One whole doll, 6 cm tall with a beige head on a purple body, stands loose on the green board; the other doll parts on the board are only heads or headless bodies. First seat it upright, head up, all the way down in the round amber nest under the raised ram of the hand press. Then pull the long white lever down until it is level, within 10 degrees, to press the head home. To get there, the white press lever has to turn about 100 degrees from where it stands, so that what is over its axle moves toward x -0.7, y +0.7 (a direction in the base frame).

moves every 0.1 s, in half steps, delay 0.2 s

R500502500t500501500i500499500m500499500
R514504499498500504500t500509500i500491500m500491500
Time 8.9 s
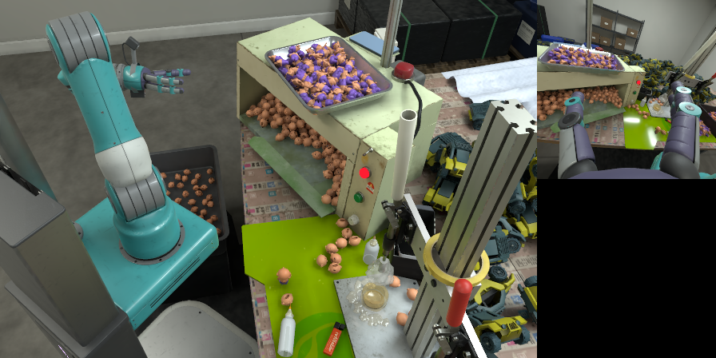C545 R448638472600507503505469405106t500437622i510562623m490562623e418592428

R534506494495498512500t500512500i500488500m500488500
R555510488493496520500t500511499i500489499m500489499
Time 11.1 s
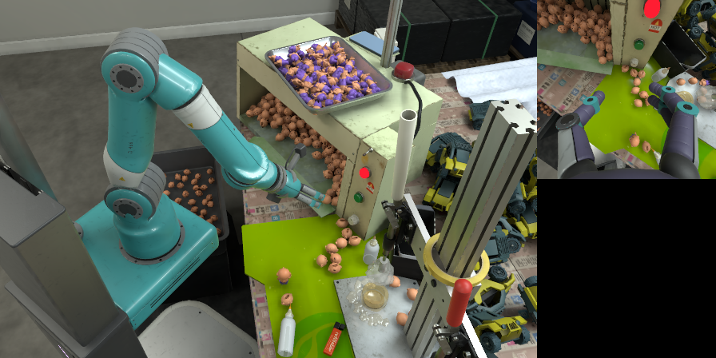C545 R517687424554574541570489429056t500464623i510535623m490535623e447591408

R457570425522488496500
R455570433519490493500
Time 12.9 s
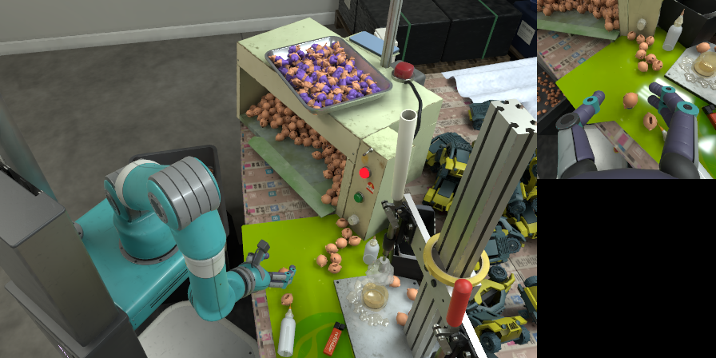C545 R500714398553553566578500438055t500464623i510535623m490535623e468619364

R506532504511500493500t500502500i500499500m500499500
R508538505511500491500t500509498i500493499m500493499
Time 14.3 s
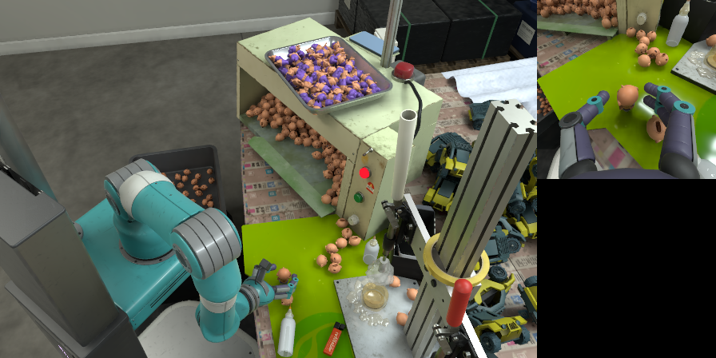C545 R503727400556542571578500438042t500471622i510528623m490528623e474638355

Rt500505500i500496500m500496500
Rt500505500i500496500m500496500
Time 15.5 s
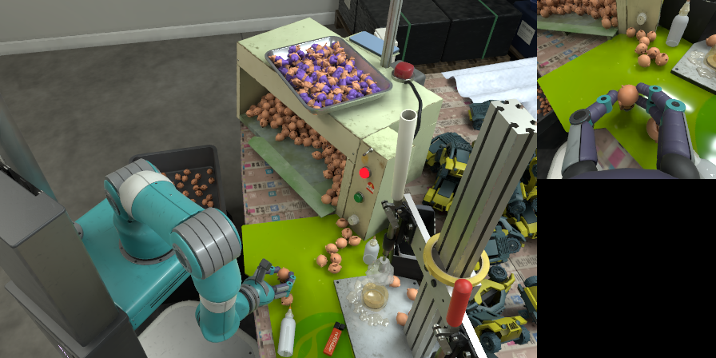C545 R503726400556542571578500438019t500484622i510518623m490517623e474638356

R504462498
R510454495500502500500
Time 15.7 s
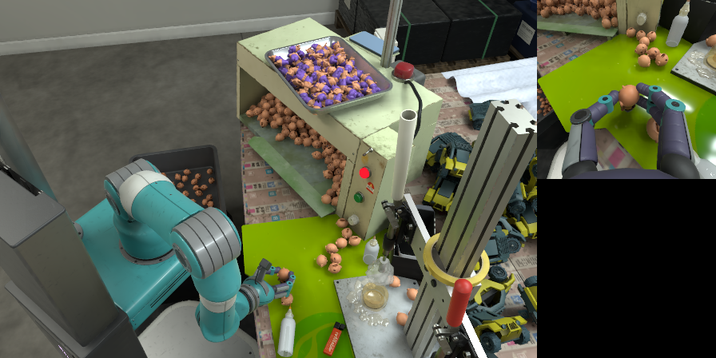C545 R503725400556542571578500438018t500485622i510518623m490517623e474635356

R521460491500510500500
R533476484502522500500
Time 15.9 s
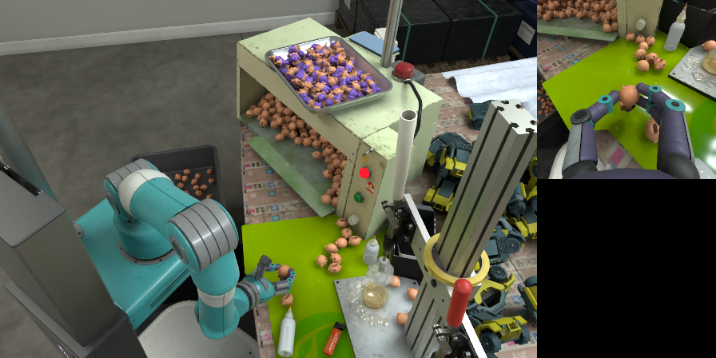C545 R503722399556543571578500438018t500485622i510518623m490517623e473632357

R548492479500530498500
R556500476500532498500
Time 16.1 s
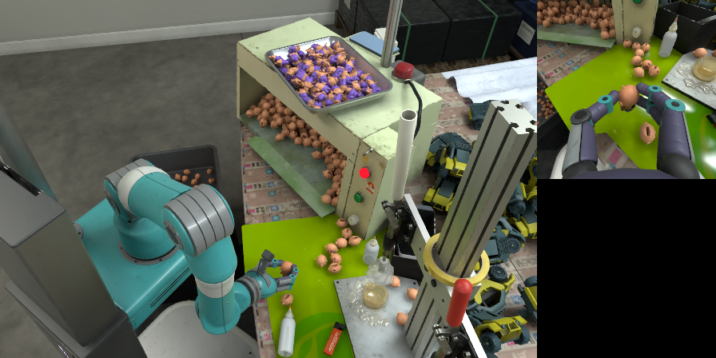C545 R506716398560543568575500434018t500485622i510518623m490517623e472627360

R560502474500534500500t500509497i500491497m500492498
R562502474500536500500t500510496
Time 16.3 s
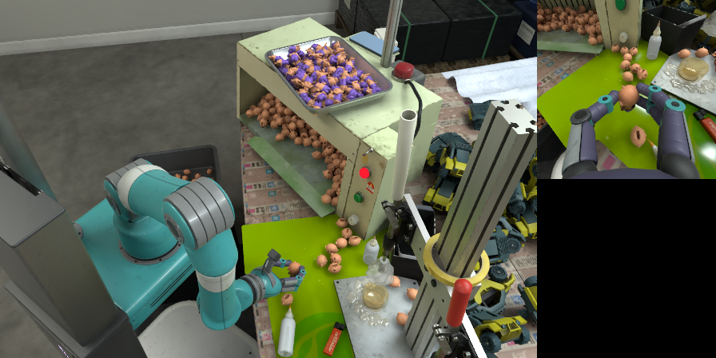C545 R511715396566542562569500427018t500485622i510518623m490517623e473626361

R562502474500536500500t500511496i500490497m500491497
R560502474500536500500
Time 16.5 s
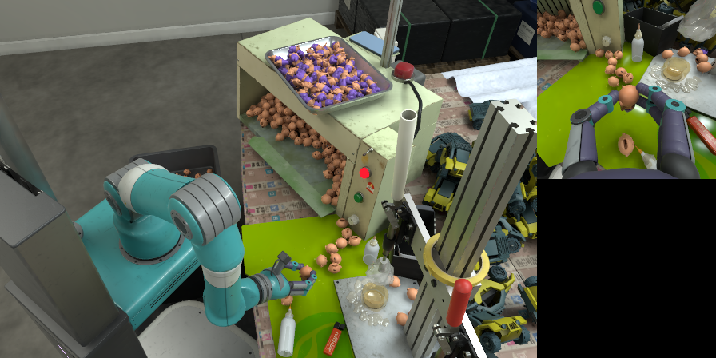C545 R517715393573542554560500420018t500485622i510518623m490517623e475626363

R558502474500534498500
R552504478500530498500i500491497
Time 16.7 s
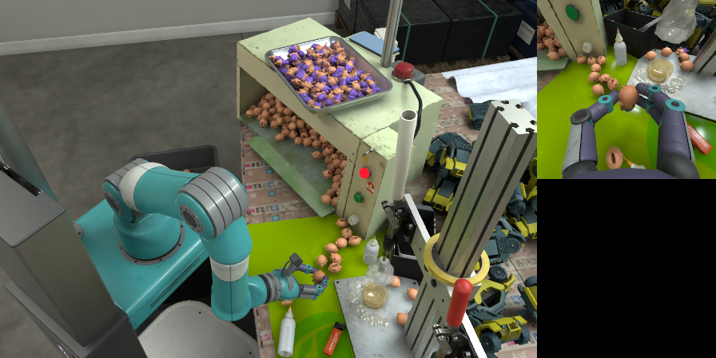C545 R526715389580542542546501411018t500485622i510518623m490517623e479626368

R543504483498524500500
R533502486498518500500
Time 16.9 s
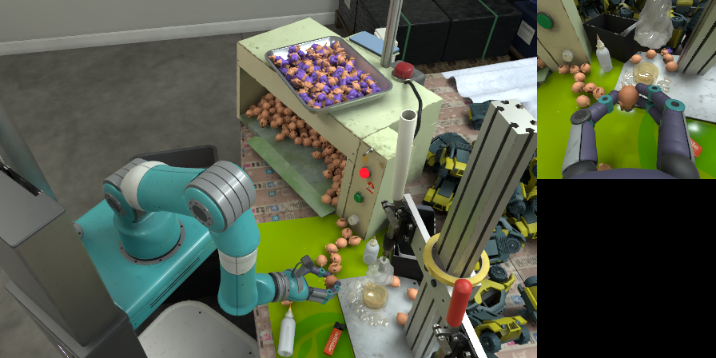C545 R532715387585542532535500406017t500485622i510518623m490517623e482626371

R521502491500512500500t500509497i500492498m500493498
Rt500507498i500494498m500494498
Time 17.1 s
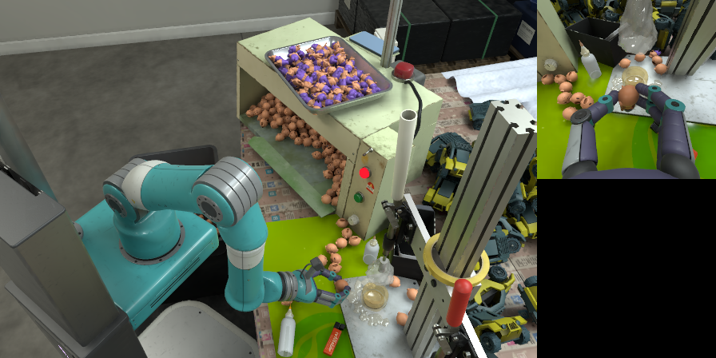C545 R536715385587542525527500404017t500485622i510518623m490517623e483626373

R500502500500502500500
hold
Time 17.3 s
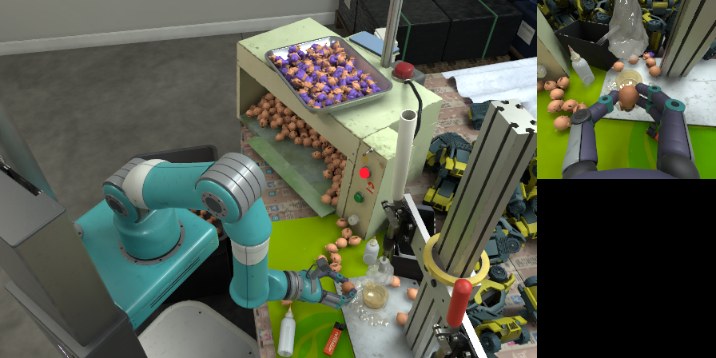C545 R538715384588542522524500403018t500485622i510518623m490517623e484626374

R500502500t500508497
R510504503
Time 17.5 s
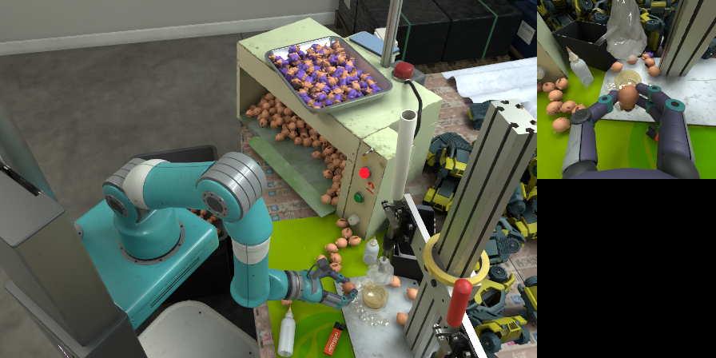C545 R538715384588542521523500403018t500484622i510518623m490516623e484626374

R524504506
R533502510
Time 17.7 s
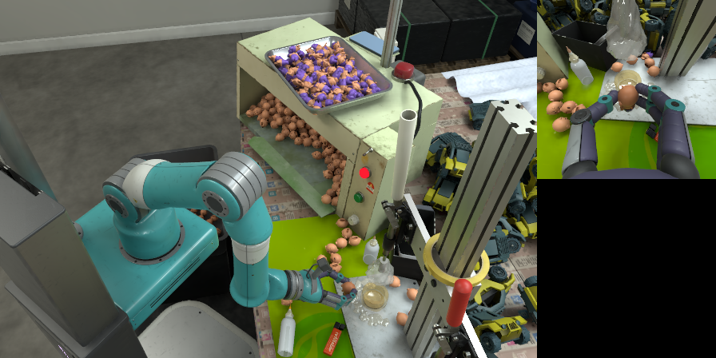C545 R538715384588542521523500403018t500484622i510518623m490516623e484626374

R541500513
R545502511
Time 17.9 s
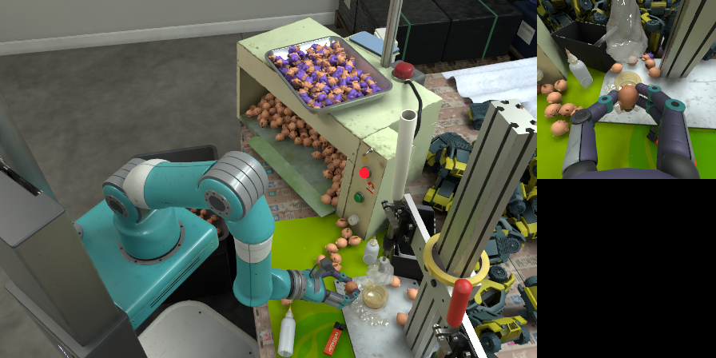C545 R541715385588542521524500403018t500485622i510518623m490517623e486627377

R545502511
R539506511
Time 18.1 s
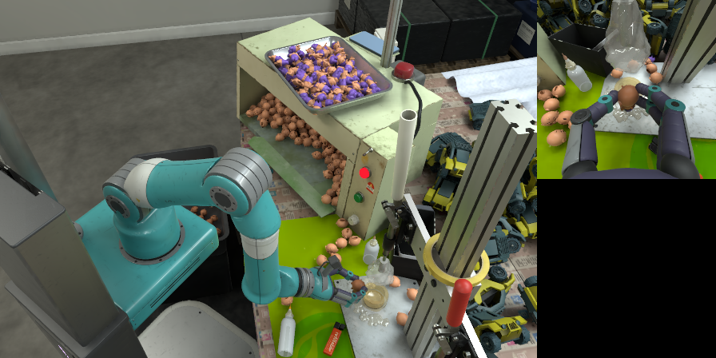C545 R546715386588542521524500403018t500485622i510518623m490517623e487627379

R531512508
R520520505
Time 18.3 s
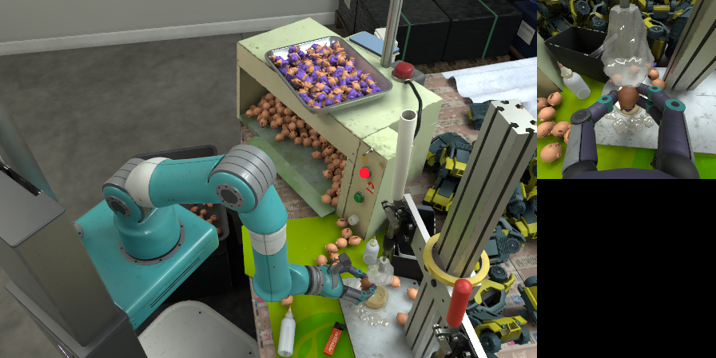C545 R550715387588542521524500403018t500485622i510518623m490517623e488628380

R508526503
R502528502
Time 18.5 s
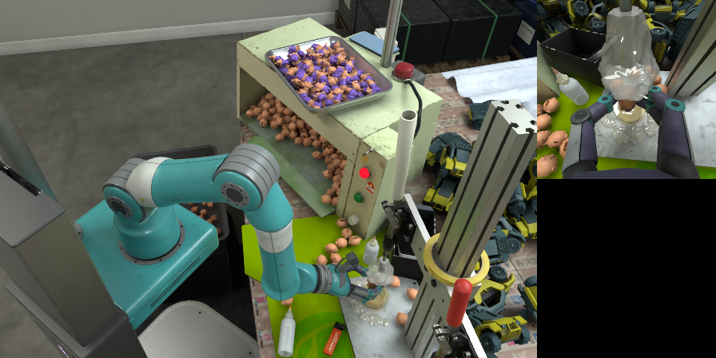C545 R554717388588542521524500403018t500485622i510518623m490517623e491630382

R500526500
R500520500t500504499i500497499m500497499
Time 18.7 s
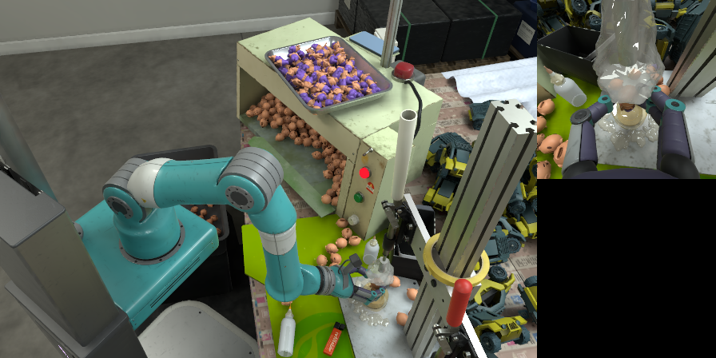C545 R554719388588542521524500403018t500485622i510518623m490517623e491632382

Rt500501500i500499500m500499500
Rt500498500i500501500m500501500
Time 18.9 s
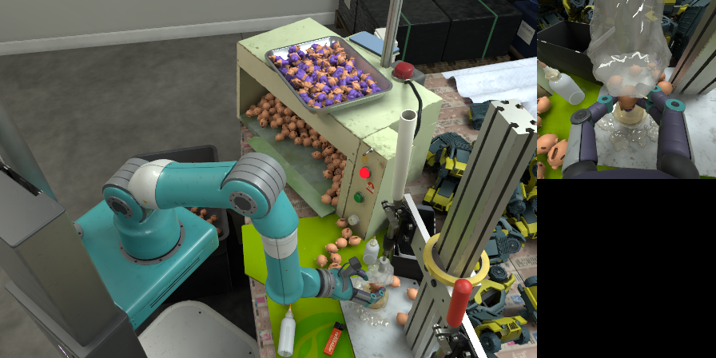C545 R554722388588542521524500403018t500485622i510518623m490517623e492634382

Rt500497500i500503500m500503500
R500504500t500496500i500504500m500504500
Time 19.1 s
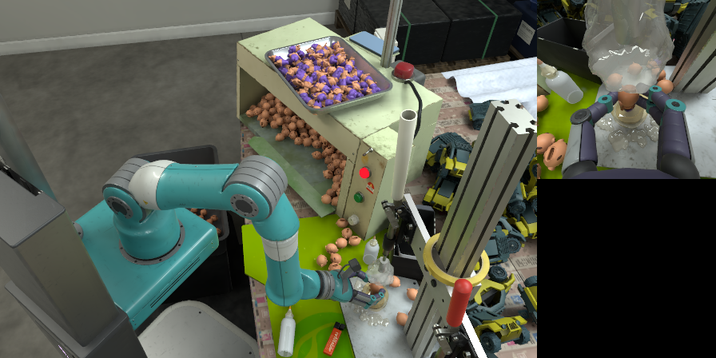C545 R554722388588542521524500403020t500484623i510519623m490517623e493635381

Rt500491500i500508500m500508500
Rt500489500i500512500m500510500
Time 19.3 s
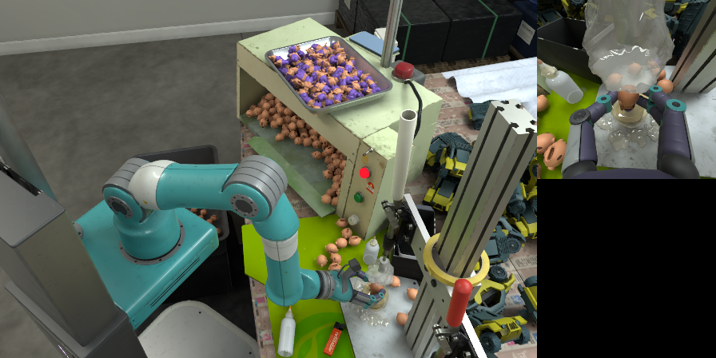C545 R554723388588542521523500403023t500482622i510520623m490519623e493635381

Ri500508500
Ri500503500
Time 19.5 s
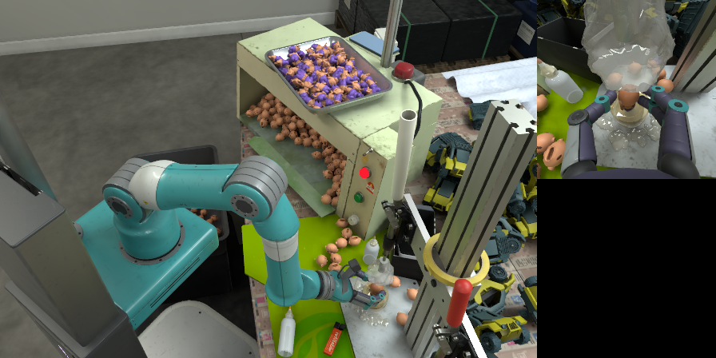C545 R554723388588542521523500403032t500477623i510524623m490523623e493635381

hold
hold
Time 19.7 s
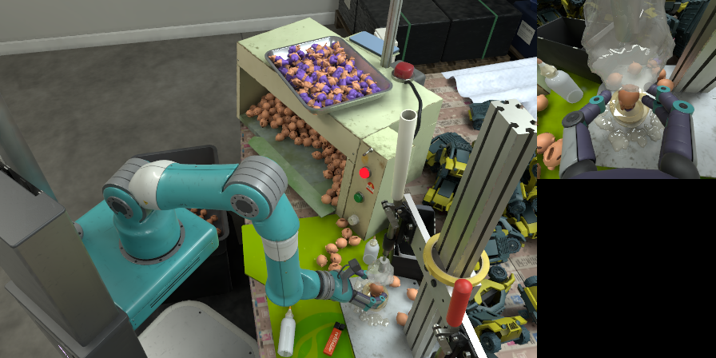C545 R554723388588542521523500403043t500471623i510530623m490528623e493635381

hold
R482500497
R463496491
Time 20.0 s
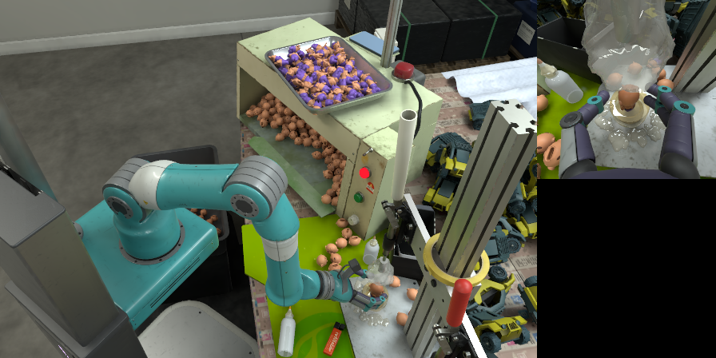C545 R554723388588542521523500403044t500470623i510530623m490529623e493635381

R449486486
R447474486498500502500
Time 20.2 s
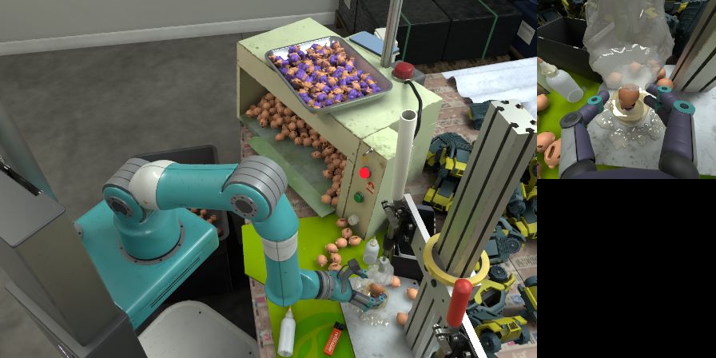C545 R552722388588542521523500403044t500470623i510530623m490529623e491634380

R447458488494504506500
R451444488489508511500
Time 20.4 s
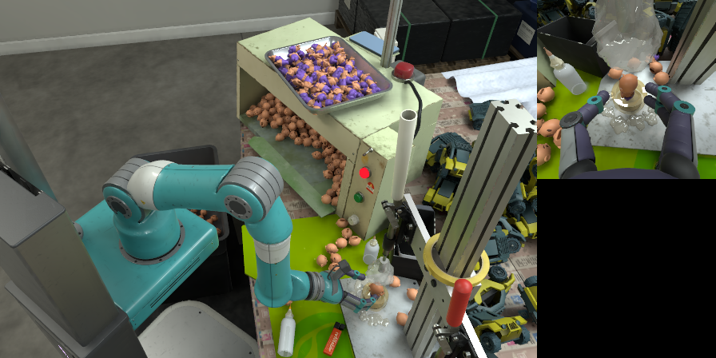C545 R546720386588542521523500403044t500470623i510530623m490529623e488630377

R459432491481510517500
R468424494473512516500
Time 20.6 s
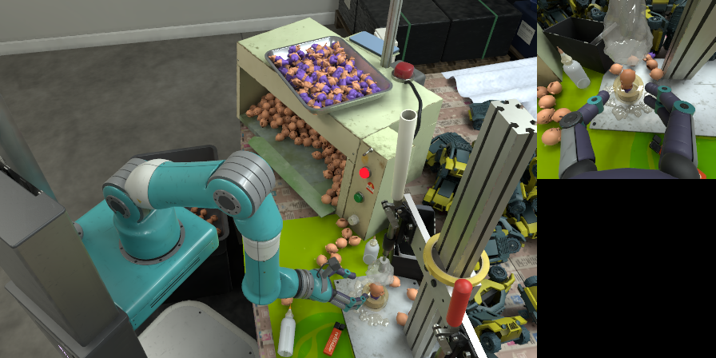C545 R542716385588544519522498402044t500470623i510530623m490529623e486627378

R482412497469512514500
R496402500469510510500
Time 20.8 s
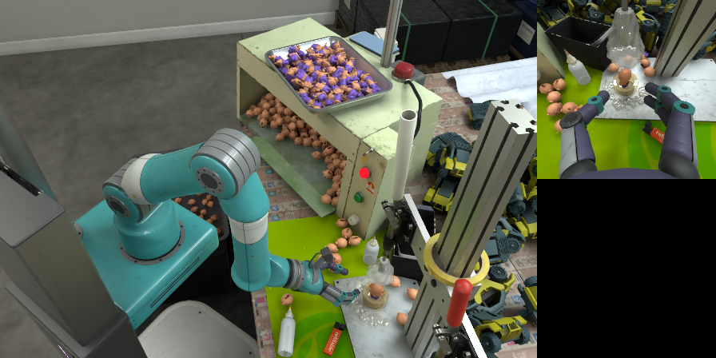C545 R536707383585552510518491402044t500470623i510530623m490529623e476611385

R504398500472510506500
R506396500478510504500
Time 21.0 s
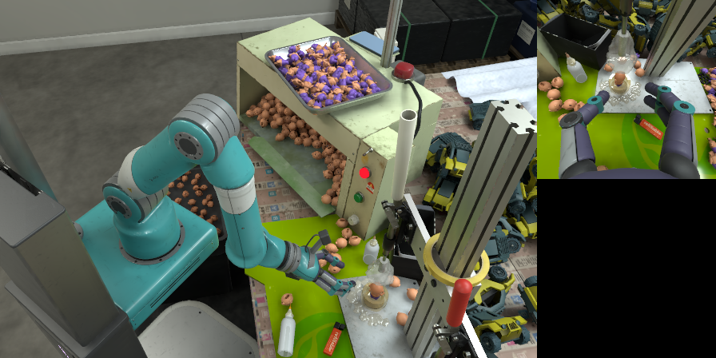C545 R535700383583556503515483403044t500470623i510530623m490529623e472605389

R506396498484510503500
R506396496488512501500
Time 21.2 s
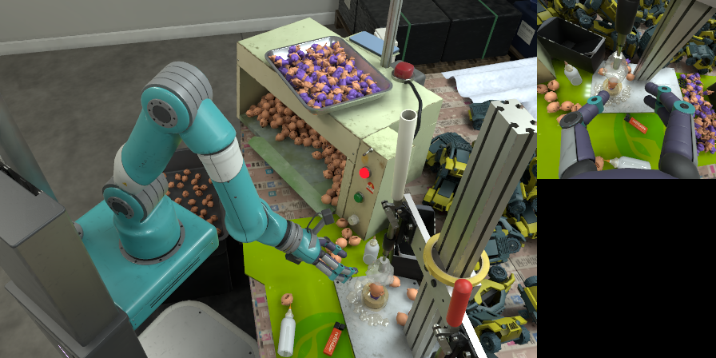C545 R535686383581557491511470405044t500470623i510530623m490529623e456595400

R506398498496512502500
R506398498502510502500
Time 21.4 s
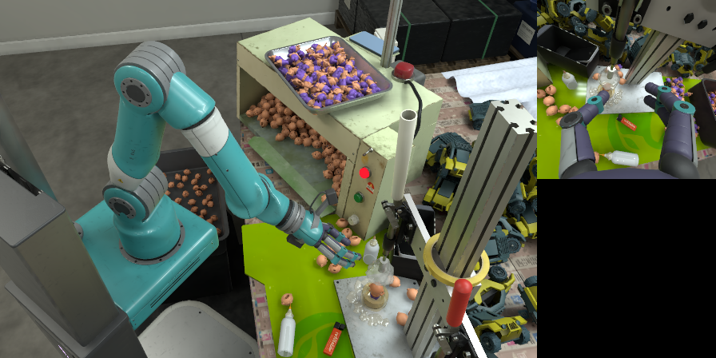C545 R535674382581557485507465407044t500470623i510530623m490529623e447591404

R506396496506510500500
R506398496510508501500
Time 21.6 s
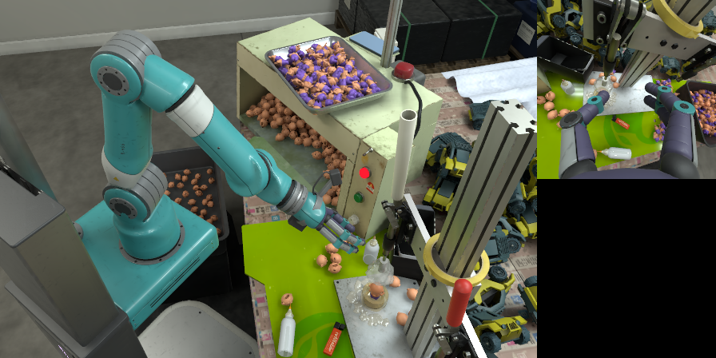C545 R536665382580557482505464407044t500470623i510530623m490529623e443590406

R506398496514504501500
R506398496518500499500
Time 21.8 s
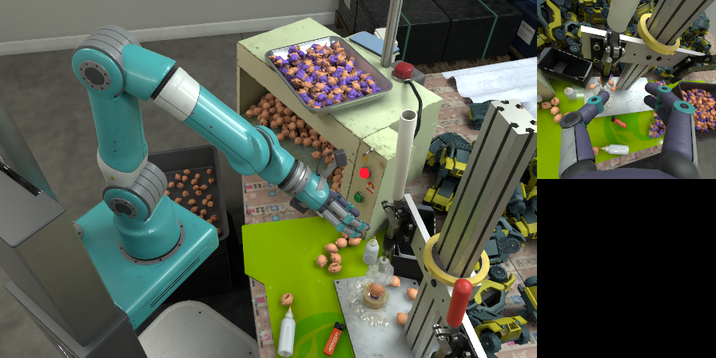C545 R537654382579558480501466406044t500470623i510530623m490529623e436590408

R504398496518498499500
R504398496520496497500
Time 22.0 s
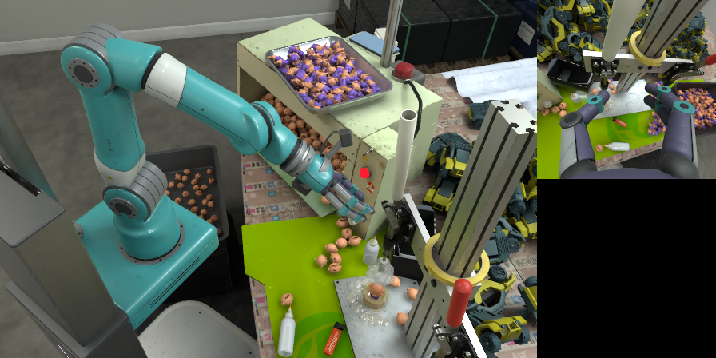C545 R537639381578559483499472404044t500470623i510530623m490529623e431589409

R506400494520492495500
R506400494521488493500
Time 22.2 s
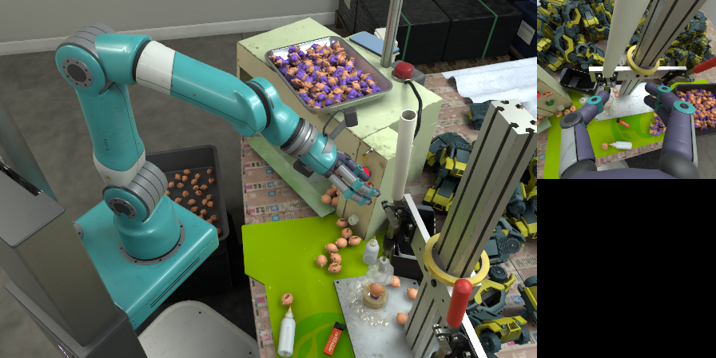C545 R538628381579560487500479402044t500470623i510530623m490529623e431589409

R506400494519484491500
R510404497519480491500
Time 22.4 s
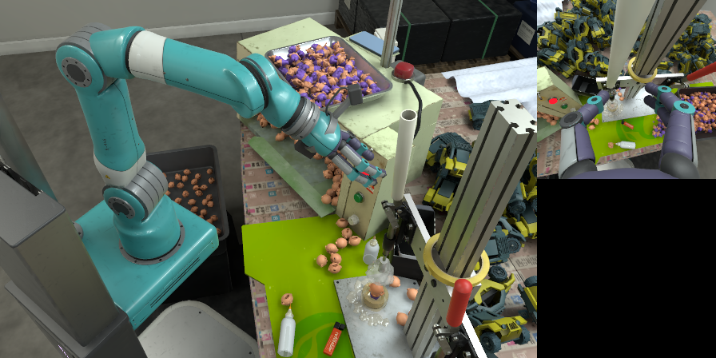C545 R538619381580560493502485401044t500470623i510530623m490529623e432589408

R528430500515478493500
R548460505511480493500
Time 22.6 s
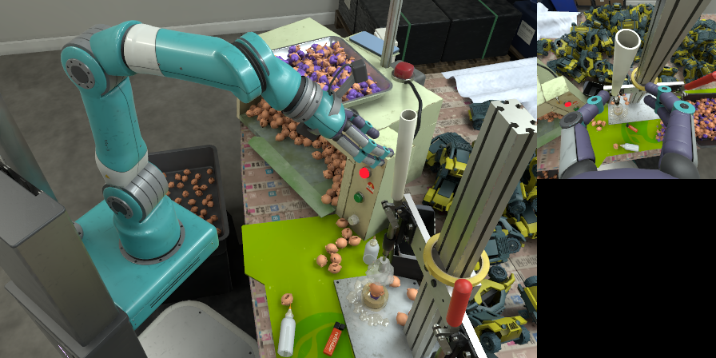C545 R539605380582557504509493401044t500470623i510530623m490529623e437590406

R555496510506488496500
R553522510504496498500t500505500i500496500m500496500
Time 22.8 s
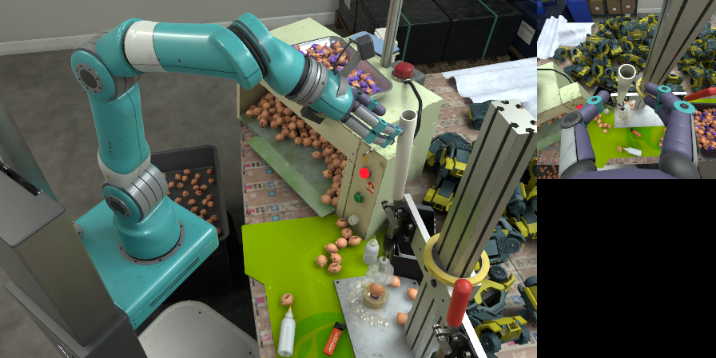C545 R541599381583555512516497401044t500470623i510530623m490529623e440590404

R545530509i500495500m500495500
R537528509t500506500i500495500m500495500
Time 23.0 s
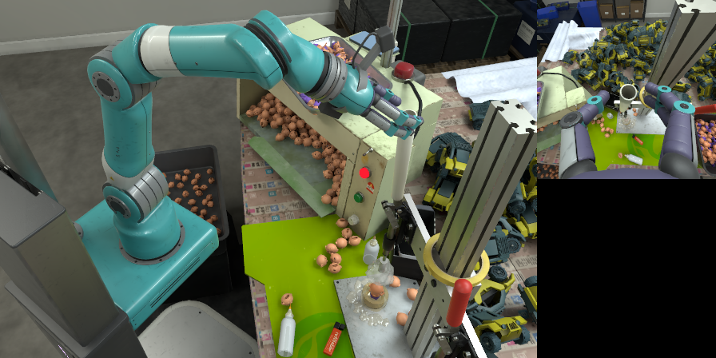C545 R549598382583554518521500402044t500471623i510529623m490529623e448592400

R522518506t500506500i500495500m500495500
Rt500506500i500495500m500495500
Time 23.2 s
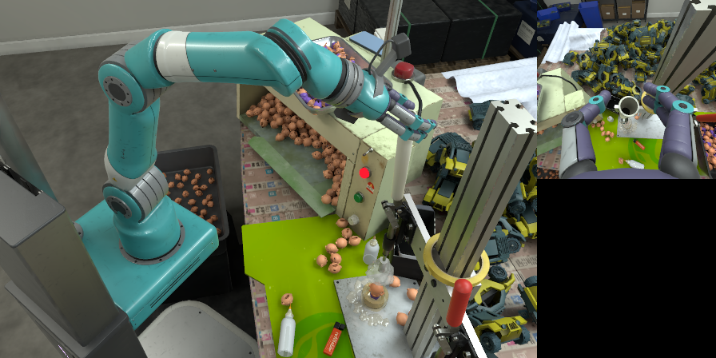C545 R552600383583553518521500402039t500474623i510527623m490527623e449593400

Rt500506500i500495500m500495500
Rt500506500i500495500m500495500
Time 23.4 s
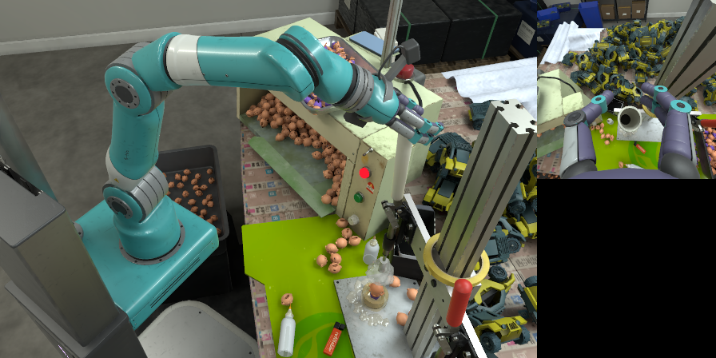C545 R555602383583553518521500402033t500477623i510524623m490524623e451593399

Rt500506500i500495500m500495500
Rt500506500i500495500m500495500
